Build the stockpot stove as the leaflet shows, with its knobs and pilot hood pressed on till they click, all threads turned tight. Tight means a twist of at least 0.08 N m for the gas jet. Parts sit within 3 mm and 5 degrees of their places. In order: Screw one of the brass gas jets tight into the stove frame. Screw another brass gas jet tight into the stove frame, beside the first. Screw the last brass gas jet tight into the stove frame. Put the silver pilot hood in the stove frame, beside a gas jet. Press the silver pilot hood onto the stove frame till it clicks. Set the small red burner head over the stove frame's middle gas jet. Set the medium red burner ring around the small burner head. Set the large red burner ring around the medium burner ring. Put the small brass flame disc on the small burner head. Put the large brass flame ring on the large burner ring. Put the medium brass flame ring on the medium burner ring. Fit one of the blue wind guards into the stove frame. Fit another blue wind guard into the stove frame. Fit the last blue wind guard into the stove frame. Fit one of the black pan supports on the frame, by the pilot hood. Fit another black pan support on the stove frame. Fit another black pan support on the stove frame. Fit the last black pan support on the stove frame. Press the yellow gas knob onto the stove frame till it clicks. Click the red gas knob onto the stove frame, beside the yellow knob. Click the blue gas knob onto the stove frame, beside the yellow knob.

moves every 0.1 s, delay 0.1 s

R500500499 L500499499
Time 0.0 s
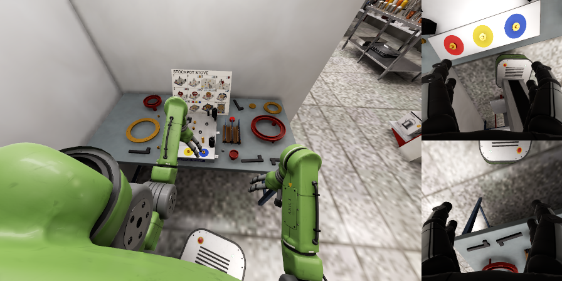C553 R559648298500600500407500536126t518426647i518574647m482574647r482426647e551613227 L468647353500600500593500463126t518574647i518426647m482426647r482574647e460610280 E521552

R500497499 L500497499
R500490499e500491500 L500491499e500491500
R500482499e500483500 L500482499e500483500
R500475499e500478500 L500474499e500476500
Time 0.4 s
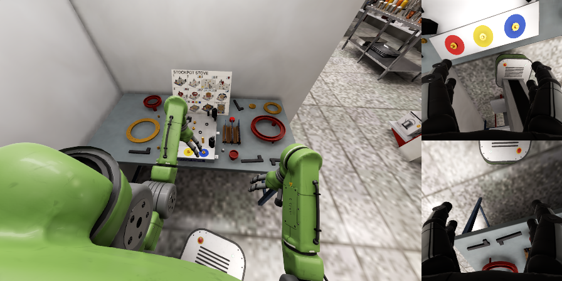C553 R559647298500600500407500536126t518426647i518574647m482574647r482426647e551613227 L468647353500600500593500463126t518574647i518426647m482426647r482574647e460610280 E521552

R500473498e500477499 L500472498e500474500
R500474499e500477500 L500475498e500476500
R500476499e500478500 L500477499e500477500
R500476499e500477500 L500476500e500477501
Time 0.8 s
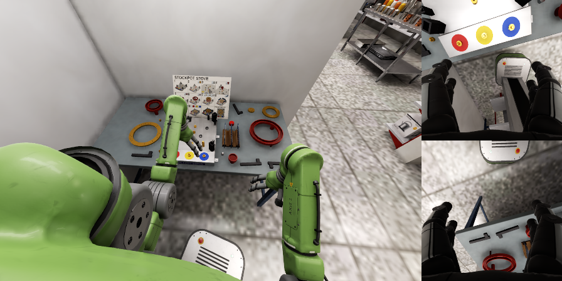C553 R559646298500600501407500536126t518426647i518574647m482574647r482426647e551612227 L468646353500600500593500464126t518574647i518426647m482426647r482574647e460609280 E521552

R500478499e500477500 L500478500e500478500
R499484499e500482500 L500484499e500484499
hold
hold
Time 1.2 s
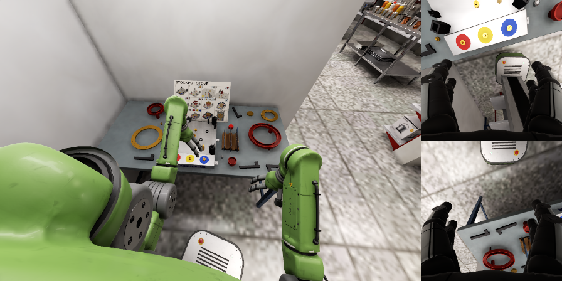C553 R559647298500600500407500536126t518426647i518574647m482574647r482426647e551613227 L468647353500600500593500463126t518574647i518426647m482426647r482574647e460610281 E521552

hold
hold
R502499500 L500499499500502500500t500499500i500501500m500501500r500499500
R510495505502501499500t500506500i500494500m500494500r500506500 L503497500501511500500t500494500i500506500m500506500r500494500
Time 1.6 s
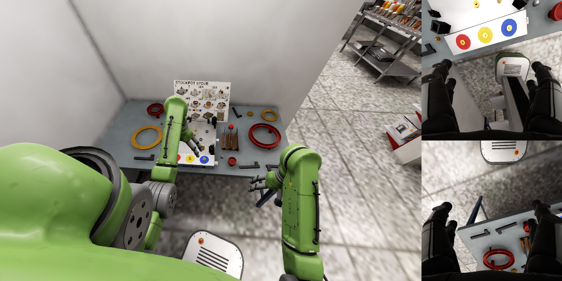C553 R559647298500600500407500536126t518426647i518574647m482574647r482426647e551612227 L468647353500600500593500463126t518574647i518426647m482426647r482574647e460609281 E521552

R520490512504501498500t500512500i500489500m500489500r500511500 L506494502502523500500t500488500i500512500m500512500r500488500
R533484521506501497500t500511500i500489500m500489500r500511500 L510491505504537500500t500489500i500512500m500511500r500489500
R542480528508502496500t500509499i500489499m500489499r500510499 L512490507505547500500t500491500i500511500m500511500r500489500
R547478532509503496500t500506500i500489500m500489500r500511500 L514489507505552501500t500494500i500511500m500511500r500489500
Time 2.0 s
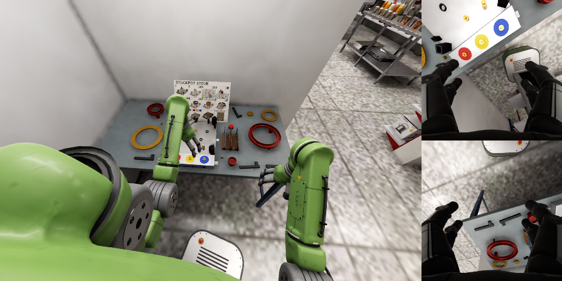C553 R569642306503600506407500538108t518438647i518562647m482562647r482438647e552612232 L471644355500600504572502430107t518562647i518439647m482438647r482562647e461610282 E521552

R549478532510503496500t500505500i500489500m500489500r500511500 L514489507505553502500t500495500i500511500m500511500r500489500
R549478532510502496500t500505500i500488500m500488500r500512500e510502517 L514489507505554502500t500495500i500511500m500511500r500489500e504501506
R546479529510502495500t500507500i500489500m500489500r500511500 L514489507506553503500t500493500i500511500m500511500r500489500e503498505
R537481524508502496500t500508500i500489500m500489500r500511500e510496515 L514488507507553504500t500492500i500511500m500511500r500489500e504498505
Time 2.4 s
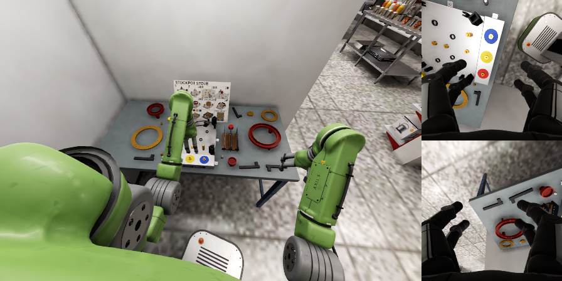C553 R587635317507598517409500541090t518444647i518550647m482550647r482450647e558611243 L476641358502600509513509401089t518555647i518450647m482450647r482550647e462613284 E521552

R526486517506502497500t500509500i500488500m500488500r500512500 L513488507507553505500t500492500i500512500m500511500r500489500e504499505
R513492509t500509500i500488500m500488500r500512500 L513488507507553506500t500491500i500512500m500512500r500488500e504498506
R504497503t500509500i500488500m500488500r500512500 L514489507507553507500t500491500i500512500m500512500r500488500e505499506
Rt500508500i500488500m500488500r500512500 L513489507508553508500t500491500i500512500m500512500r500488500e505499505
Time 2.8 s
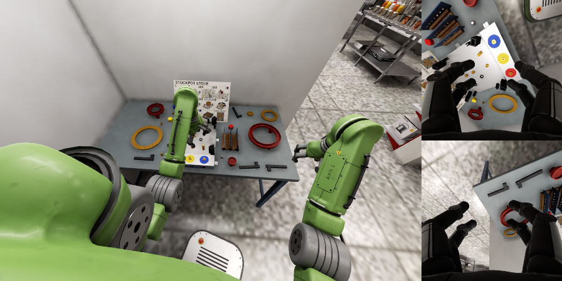C553 R598630326511596525410500543065t518455647i518536647m482536647r482464647e562608250 L482636361505599516441516421065t518545647i518464647m482463647r482537647e464612286 E521552

Rt500511500i500495500m500495500r500505500 L513489507508552509500t500489500i500506500m500506500r500494500e505498505
Rt500512500i500494500m500494500r500506500 L513489507508552510500t500488500i500506500m500506500r500494500e505497505
Rt500512500r500504500 L513489507508550510500t500488500m500504500r500496500
Rt500505499i500490498m500490498r500510498 L511491505507541508500t500494498i500511497m500511497r500489497e504500505
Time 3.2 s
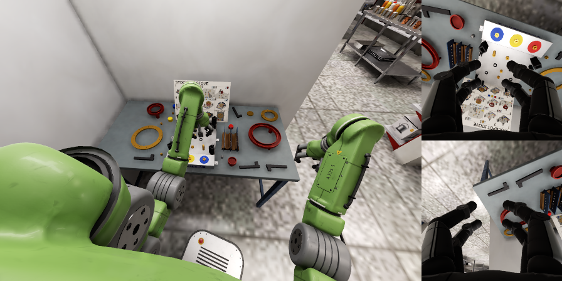C553 R598629326512596525410500543042t518468647i518526647m482526647r482473647e563608250 L488632365506597522402510484042t518532647i518474647m482473647r482526647e466611288 E521552

Rt500520493i500469487m500469487r500532487 L508493504505530507500t500479492i500532486m500532486r500468486e503499502
Rt500502500i500498500m500498500r500502500 L504496501503517504500t500497499i500504499m500504499r500496499e501498501
Rt500499502i500509503m500509503r500491503 Lt500502502i500490503m500490503r500510503
Rt500493503r500484505 Lm500484506r500516506
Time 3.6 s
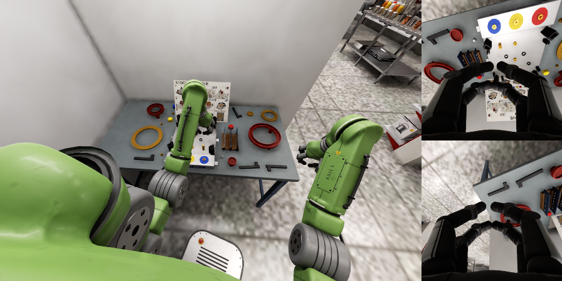C553 R598630326512596525410500543013t518481645i518510643m482511643r482489643e562609250 L492630367508596526405500530010t518517644i518492642m482490642r482510642e467611289 E521552

Li500490503
hold
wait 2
R499499498 L499499499
L499499498
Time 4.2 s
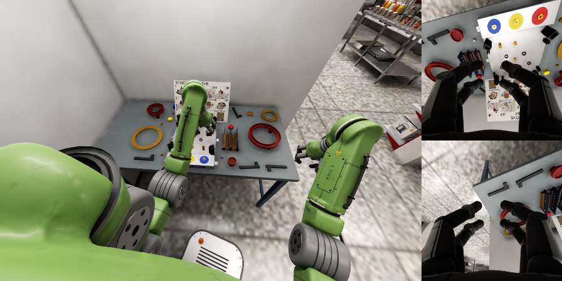C553 R598630326512596525410500543030t518477646i518523647m482523647r482477646e562609250 L492630367508596526404500530030t518523646i518477647m482478647r482522647e467611289 E521552

hold
hold
hold
hold
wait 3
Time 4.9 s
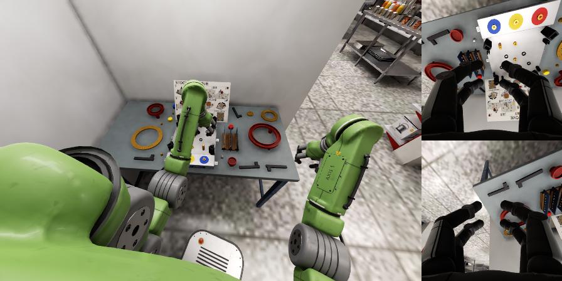C553 R598630326512596525410500543030t518477646i518523647m482523647r482477646e562609250 L491630367508596526404500530030t518523646i518477647m482478647r482522647e467611289 E521552

hold
L487499501499491498500
L472499504498479496500
L454499507497467493500
L443499509496459492500
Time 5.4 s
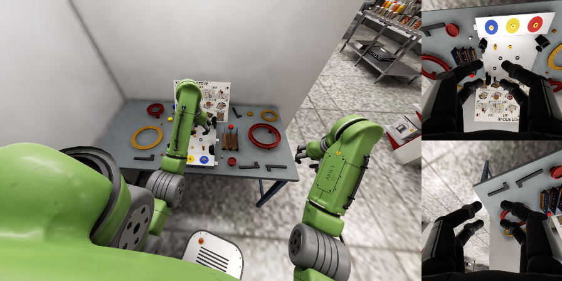C553 R598630326512596525410500543030t518477646i518523647m482523647r482477647e562609250 L486630368507596526401503516030t518523646i518477647m482478647r482522647e465610288 E521552

L437499511496454491500e483494508
L436500511496452492500e483495512
R500500499 L436500511496452492500e482493513
L437500510497452492500e481491513
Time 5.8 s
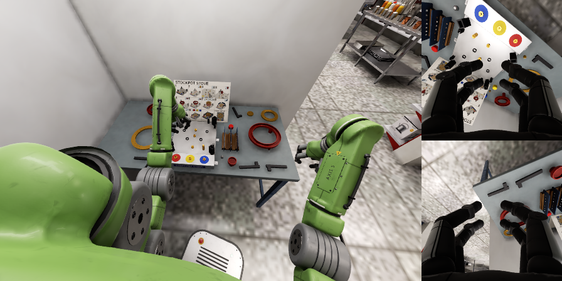C553 R598629326512596525410500543030t518477646i518523647m482523647r482477647e563609250 L462629373504597523412514455030t518523646i518477647m482477647r482522647e459607291 E521552

L438509510497453493500e481495513
L441520509497455494500e481500514
L450535508496462496500e484508513
L461548507495470497500
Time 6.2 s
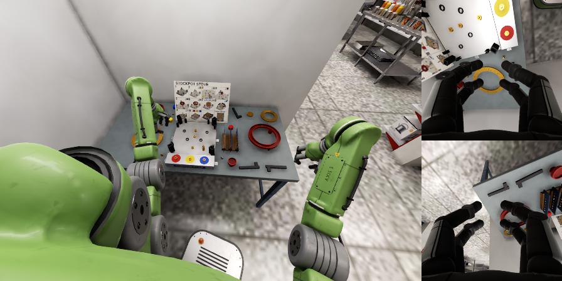C553 R598631326512596525410500543030t518477646i518523647m482523647r482477646e562609250 L433636377500598518468517407030t518523646i518477647m482477647r482522647e450605296 E521552

L471558505495477498500
L477561504495482498500
L481563503495484499500
L481562503495485499500
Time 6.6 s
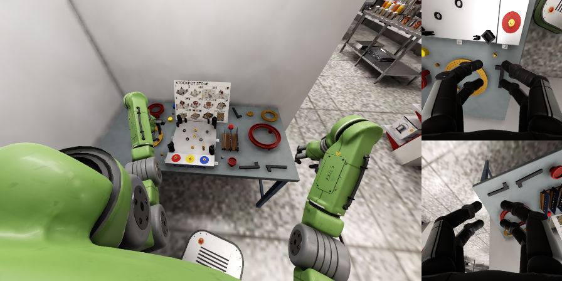C553 R598630325512596525410500543030t518477646i518523647m482523647r482477647e563609250 L421660379500600509500509400030t518523646i518477647m482477647r482522647e445610300 E521552

L481563503495485500500
L482560503496486500500
L486549502497489500500
L490534501498492501500
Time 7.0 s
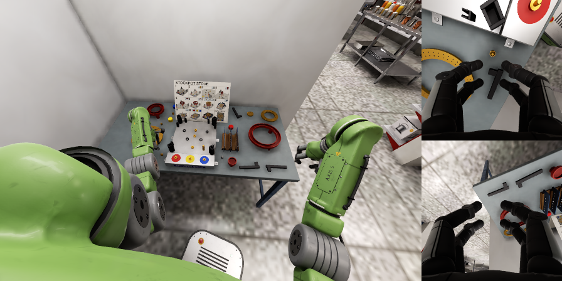C553 R598630325512596525410500543030t518477646i518523647m482523647r482477646e563609250 L414682381500600502520502402030t518523646i518477647m482477647r482522647e441615307 E521552

L496518500499496501500
L500506499
hold
hold
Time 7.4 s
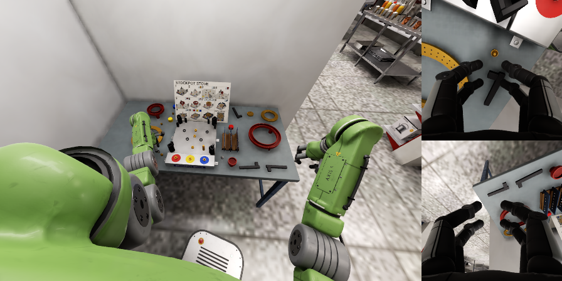C553 R599630325512596525410500543030t518477646i518523647m482523647r482477647e563609249 L411692381500600499527499404030t518523646i518477647m482477647r482522647e439616310 E521552

hold
hold
hold
L502499499
hold
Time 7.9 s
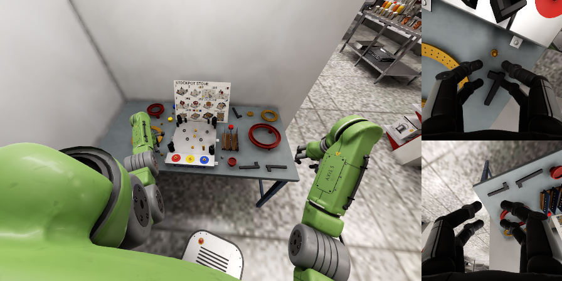C553 R598630325512596525410500543030t518477646i518523647m482523647r482477647e563609250 L411692381500600500527500404030t518523646i518477647m482477647r482522647e439616310 E521552

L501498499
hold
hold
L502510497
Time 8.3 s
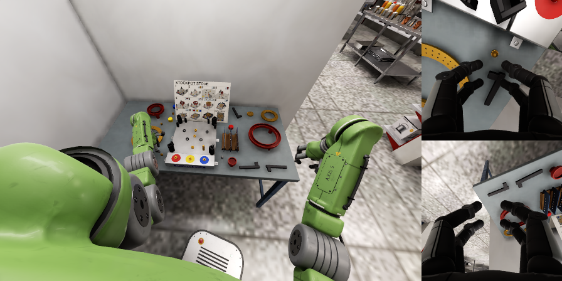C553 R598630325512596525410500543030t518477646i518523647m482523647r482477646e563609250 L411692381500600500527500404030t518523646i518477647m482477647r482522647e439616310 E521552

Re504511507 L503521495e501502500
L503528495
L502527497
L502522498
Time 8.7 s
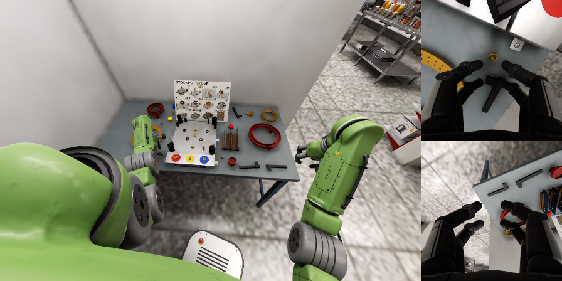C553 R598629325512596525410500543030t518477646i518523647m482523647r482477647e563611251 L412698380500600499527499404030t518523646i518477647m482477647r482522647e439616311 E521552

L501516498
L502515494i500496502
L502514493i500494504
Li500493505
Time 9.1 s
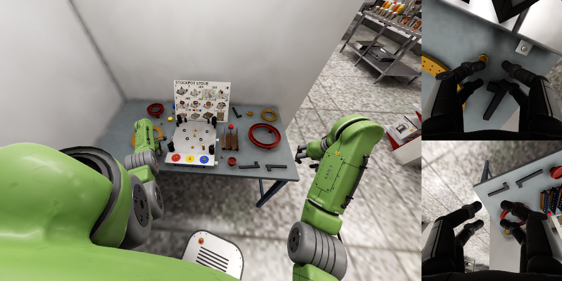C553 R598629326512596525410500543030t518477646i518523647m482523647r482477646e563611252 L411702382500600502527502404025t518523646i518482643m482477647r482522647e438617313 E521552

Li500492506
L502511493i500490507
L502498493i500489507
L502484493i500487507
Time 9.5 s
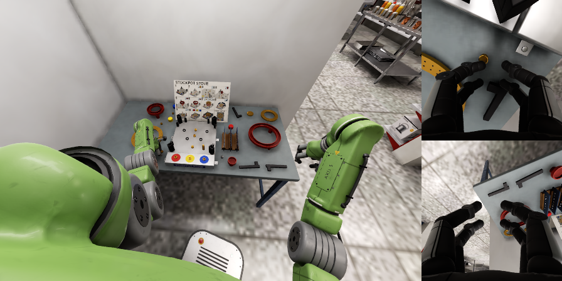C553 R598629326512596525410500543030t518477646i518523647m482523647r482477647e563611252 L411702383500600503527503404025t518523646i518482643m482477647r482522647e438617313 E521552

L502472496i500489505
L500466499i500499500
L501476498i500505497
Li500506497
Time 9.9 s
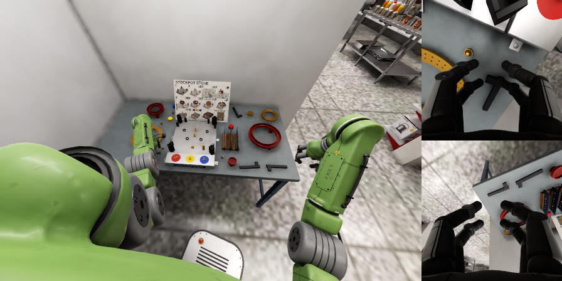C553 R599629325512596525410500543030t518477646i518523647m482523647r482477646e564611251 L412693380500600500527500404037t518523646i518470650m482477647r482522647e440615308 E521552

L501497498i500504498
hold
L500499501500498500500
L499500509500490500500
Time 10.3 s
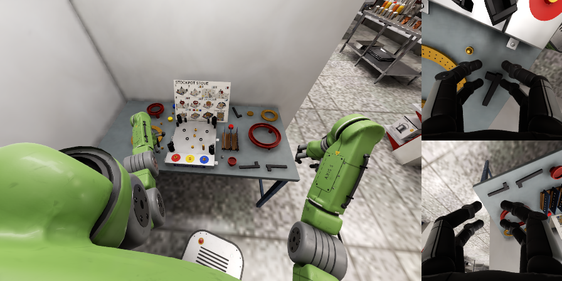C553 R598629326512596525410500543030t518477646i518523647m482523647r482477647e563611251 L412691380500600500527500404031t518523646i518476647m482477647r482522647e439614309 E521552

L499499516501483500500
L500498513501486500500
hold
hold
